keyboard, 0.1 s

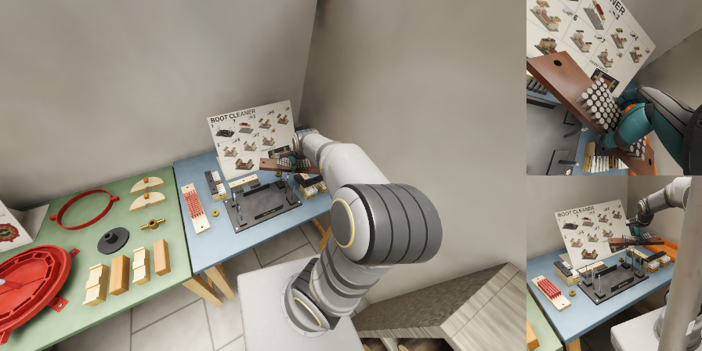R 115 481 498, 1 100 -2, 6 2 100, 49, tips 12 9 105, 20 70 105, 6 70 105. Base. Camera 658, 0 74 68, 100 0 0

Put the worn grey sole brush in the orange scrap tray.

> d22 f9 w12 e5 x15
